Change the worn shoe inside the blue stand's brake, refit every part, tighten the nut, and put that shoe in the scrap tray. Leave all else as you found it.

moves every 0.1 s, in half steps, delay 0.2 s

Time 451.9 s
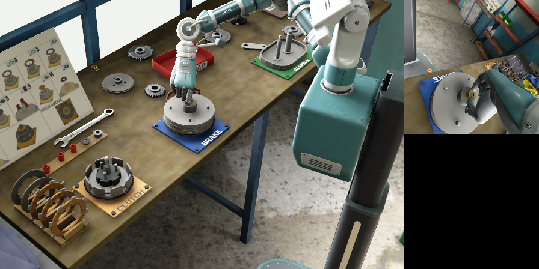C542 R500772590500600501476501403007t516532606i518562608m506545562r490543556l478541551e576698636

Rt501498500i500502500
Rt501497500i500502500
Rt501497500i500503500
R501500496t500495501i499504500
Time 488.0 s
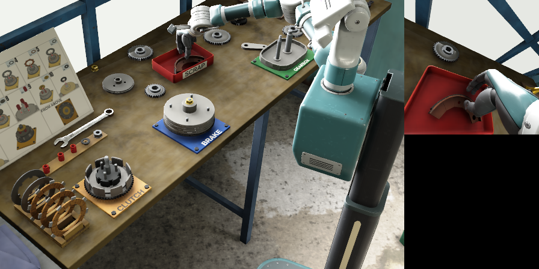C542 R495784681500600500458500591020t515528624i524562625m507563625r490541564l479539558e585712641

R528400469t500502500r500499501e542464504
R539410457r500499501
R542428453
R537452458
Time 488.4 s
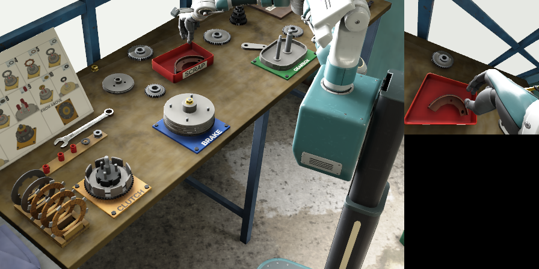C542 R499765676500600500457499590017t515531624i524562625m507563625r490540566l479539559e593704642

R524468470
R512484482
R505492493
hold
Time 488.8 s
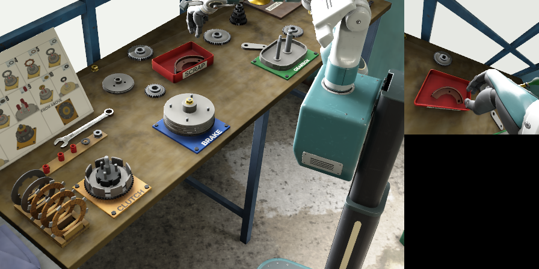C542 R505758670500600500457500590017t515531624i524562625m507563625r490540566l479539559e599703643

hold
R501498496
hold
hold
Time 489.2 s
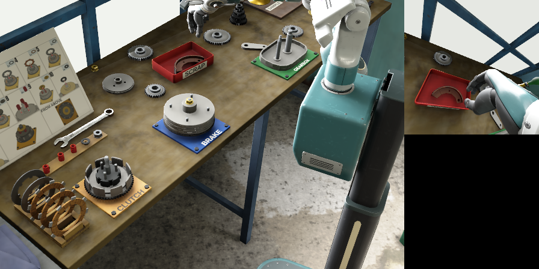C542 R505758670500600500457500590017t515531624i524562625m507563625r490540566l479539559e600703643

R501498496
hold
R501498496
hold
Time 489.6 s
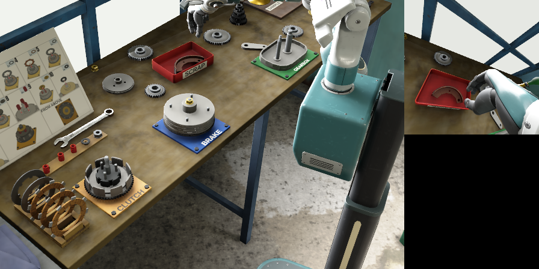C542 R505758670500600500457500590017t515531624i524562625m507563625r490540566l479539559e599702643

hold
hold
hold
hold
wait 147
done
